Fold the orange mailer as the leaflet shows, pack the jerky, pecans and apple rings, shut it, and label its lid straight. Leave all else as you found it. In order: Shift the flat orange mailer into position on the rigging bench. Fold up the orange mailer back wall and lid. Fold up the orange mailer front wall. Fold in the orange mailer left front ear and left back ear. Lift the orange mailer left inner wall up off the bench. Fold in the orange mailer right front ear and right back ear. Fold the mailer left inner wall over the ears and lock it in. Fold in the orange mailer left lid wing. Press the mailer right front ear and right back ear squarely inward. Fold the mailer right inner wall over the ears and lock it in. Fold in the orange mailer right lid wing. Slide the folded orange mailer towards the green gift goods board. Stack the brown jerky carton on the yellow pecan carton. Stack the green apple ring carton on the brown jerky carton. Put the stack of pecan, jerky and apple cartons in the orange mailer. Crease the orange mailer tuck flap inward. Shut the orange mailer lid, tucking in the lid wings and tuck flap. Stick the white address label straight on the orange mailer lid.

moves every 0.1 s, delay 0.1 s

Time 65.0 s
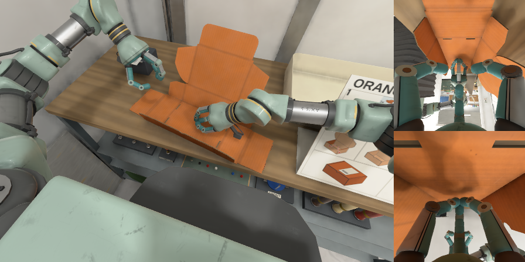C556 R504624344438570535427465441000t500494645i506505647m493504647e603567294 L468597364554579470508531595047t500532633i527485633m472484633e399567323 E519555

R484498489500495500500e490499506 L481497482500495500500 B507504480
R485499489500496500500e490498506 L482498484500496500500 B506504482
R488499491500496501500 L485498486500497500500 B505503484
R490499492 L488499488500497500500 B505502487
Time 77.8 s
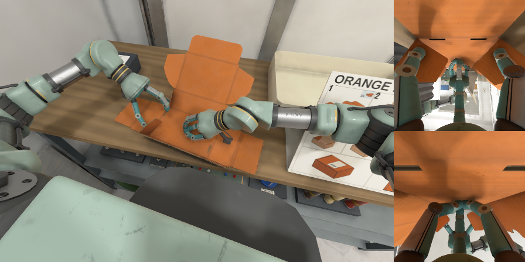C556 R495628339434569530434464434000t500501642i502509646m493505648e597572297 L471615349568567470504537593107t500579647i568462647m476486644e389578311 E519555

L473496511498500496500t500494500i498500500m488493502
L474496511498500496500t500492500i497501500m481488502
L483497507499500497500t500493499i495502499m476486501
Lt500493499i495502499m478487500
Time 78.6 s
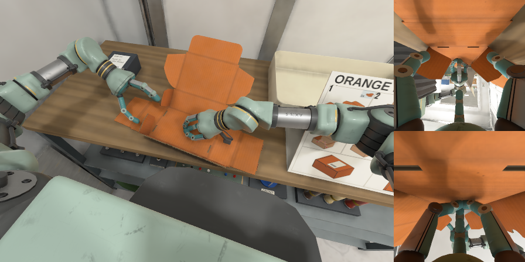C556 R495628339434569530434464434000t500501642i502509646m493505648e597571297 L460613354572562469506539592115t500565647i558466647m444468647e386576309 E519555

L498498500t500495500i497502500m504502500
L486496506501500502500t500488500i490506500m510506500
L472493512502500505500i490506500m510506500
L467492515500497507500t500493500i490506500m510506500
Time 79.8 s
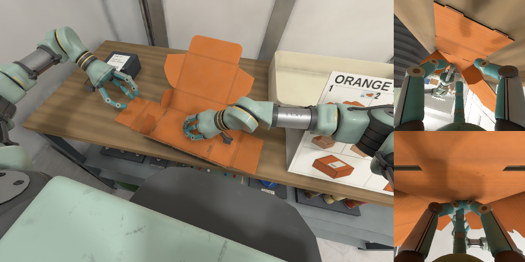C556 R495628339434569530434464434000t500501642i502509646m493505648e597571296 L441612362568568471474559577056t500539647i531482647m471483647e385570310 E519555

L488502504486486507500t500488496i480511493m518511493
L489502504486486507500t500496499i496502499m503502499
L489501504486485507500t500487497i489507496m511507496
L488502504486485507500t500503502i509495503m490494503
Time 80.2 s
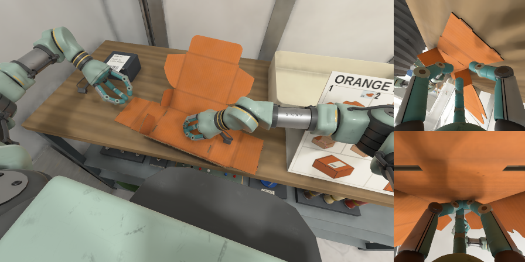C556 R495628339434569530434464434000t500501642i502509646m493505648e597571296 L437613364567568471455568558033t500529645i520489644m481489644e386570311 E519555

L488502504486485507500t500504502i508495503m491495503
L488501504487486507500
L489501503487487507500
L492501501491491505500
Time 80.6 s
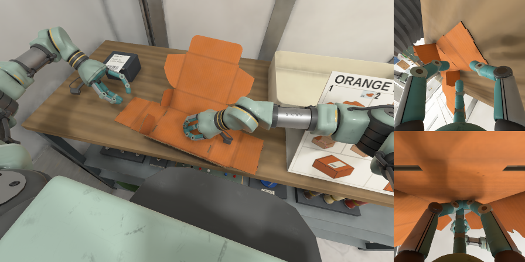C556 R495628339434569530434464434000t500501642i502509646m493505648e597571296 L432614365566569471440572535046t500532646i526485646m473485646e386569312 E519555

L497500500
Li501500500
hold
hold
L501503499
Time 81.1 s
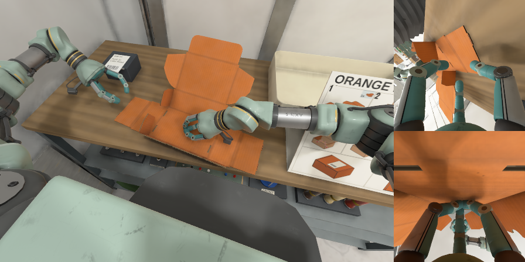C556 R495628339434569530434464434000t500501642i502509646m493505648e597571296 L431615366566569471436572527047t500532647i528484646m473484646e387569313 E519555

L502508499
L502512499
L502512499
L502511498
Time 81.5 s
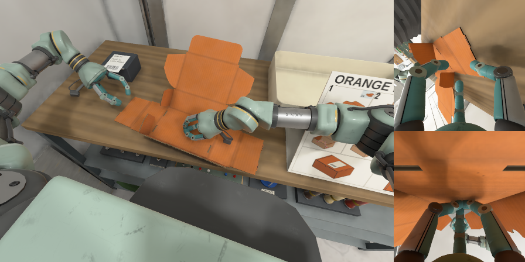C556 R495628339434569530434464434000t500501642i502509646m493505648e597571296 L431618366566570471436572527047t500532647i528484646m473484646e387570313 E519555

L502510498
L502508499
L502506499
L503503498
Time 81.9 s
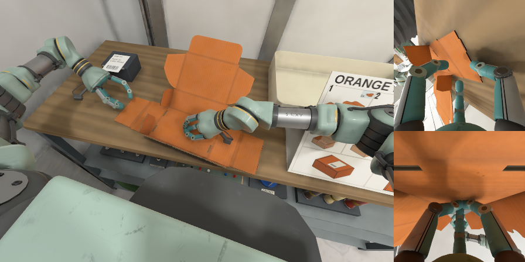C556 R495628339434569530434464434000t500501642i502509646m493505648e597571296 L432622366566569471436572527047t500532647i528484646m473484646e388572313 E519555

L504501497
L505500497
L506499496
L507499496
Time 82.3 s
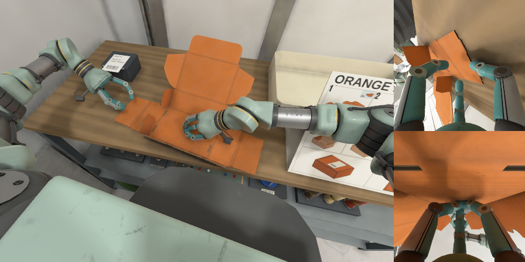C556 R495628339434569530434464434000t500501642i502509646m493505648e597572296 L433623365566570471436572527047t500531646i528484646m473484646e388573312 E519555

L506499496
L506496497
L505493497
L505490497
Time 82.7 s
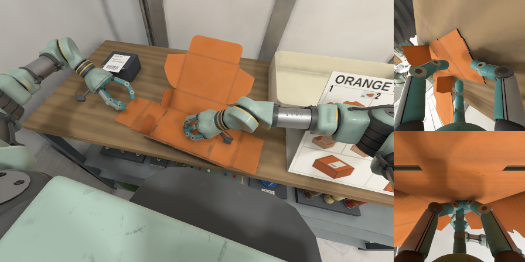C556 R495628339434569530434464434000t500501642i502510646m493505648e598571296 L434622365565570472435571528049t500535647i528484646m473484646e387572312 E519555

L505488497t500497500
L506486496t500496500
L508484496t500494499
L510483495t500493499
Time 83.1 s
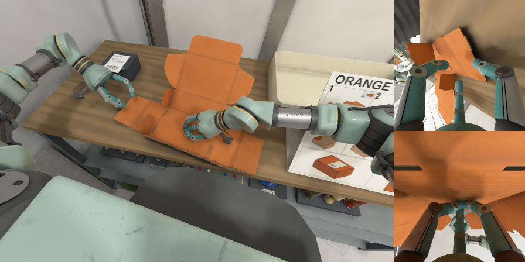C556 R495628339434569530434464434000t500501642i502510646m493505648e598571296 L435618364565571472435571528051t500537648i528484646m473484646e387571311 E519555

L512482494t500491498
L515482493t500490498
L517483492t500489498
L519485491t500490498
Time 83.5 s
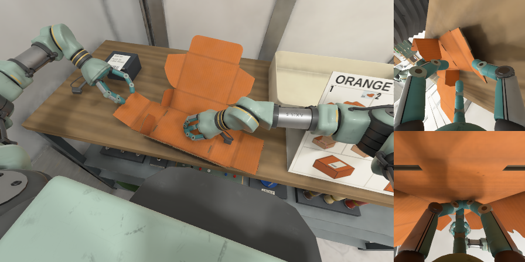C556 R495628339434569530434465434000t500501642i502510646m493505648e598571296 L438612363565571472435570528050t500535647i528484646m473484646e385569310 E519555

L518489491t500492499
L507497496
L493505503t500501501
L483513507t500504501
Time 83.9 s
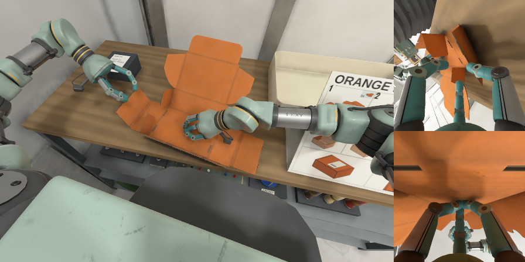C556 R495628339434569530434464434000t500501642i502510646m493505648e598572297 L441608362565570472435571528042t500524645i528484646m472484646e384568310 E519555

L480518508t500505501
L481521507t500505501
L485523506t500504501
L491523503
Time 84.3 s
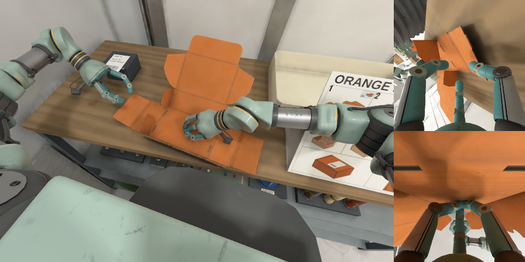C556 R495628339434569530434464434000t500501642i502510646m493505648e597572296 L433616365566569471436572527047t500531646i528484646m472484646e387570312 E519555

L496521501
L499513499
L500505499
hold
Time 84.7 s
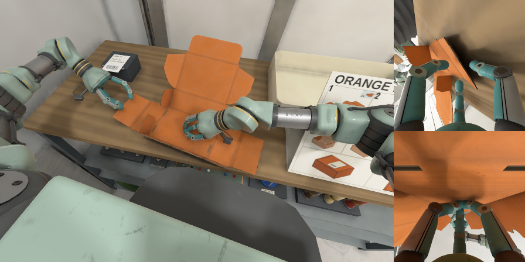C556 R495628339434569530434464434000t500501642i502510646m493505648e597572296 L432622365566569471436572527047t500531646i528484646m472484646e388572313 E519555

hold
L504499498
L507499496
L508499495
L508499495
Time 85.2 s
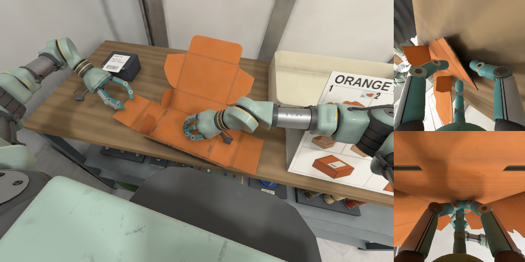C556 R495628339434569530434464434000t500501642i502510646m493505648e597572296 L433623365566570471436572527047t500531646i528484646m472484646e388573312 E519555

L508499495
L509500495
L509499496
L508499496
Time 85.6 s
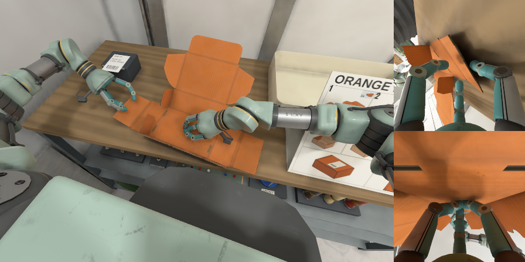C556 R495628339434569530434464434000t500501642i502510646m493505648e597572296 L436623363566570471436572527047t500531646i528484646m472484646e387573311 E519555

L506495496
L504491497
L504487498
L505484497
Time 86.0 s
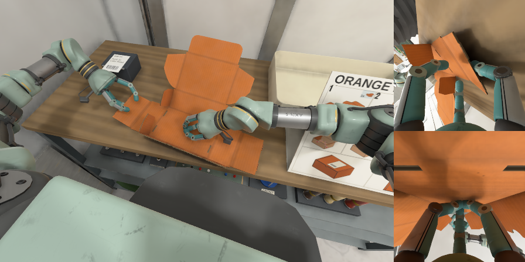C556 R495628339434569530434464434000t500501642i502510646m493505648e597571296 L438621363566570471436572527047t500532647i528484646m472484646e386573311 E519555

L506482497
L507481496
L509480496
L511479494
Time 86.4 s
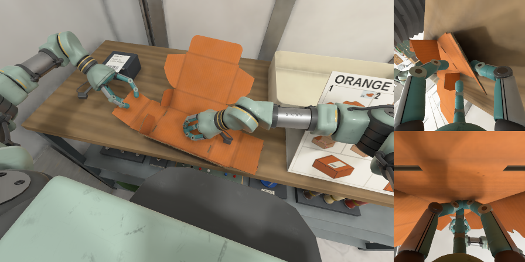C556 R495628339434569530434464434000t500501642i502510646m493505648e597571296 L440616362566570471436572527048t500532647i528484646m472484646e385571310 E519555

L516480492
L520482490
L524484489
L526485488
